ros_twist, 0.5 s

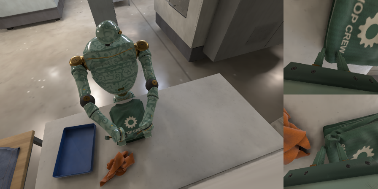R 558 -88 888, -21 0 -98, -98 0 21, 34. L 559 88 888, -22 0 -98, -98 0 22, 34. Base. Camera 938 11 1853, -60 13 -79, 30 95 -7

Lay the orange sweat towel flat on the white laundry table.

right_twist: {linear: {x: 0.029, y: 0.000, z: 0.001}, angular: {x: 0.00, y: -0.23, z: -0.01}}
right_gripper: {position: 0.046}
left_twist: {linear: {x: 0.026, y: 0.000, z: 0.000}, angular: {x: -0.01, y: -0.21, z: 0.00}}
left_gripper: {position: 0.046}
cmd_vel: {linear: {x: 0.000, y: 0.000}, angular: {z: 0.000}}
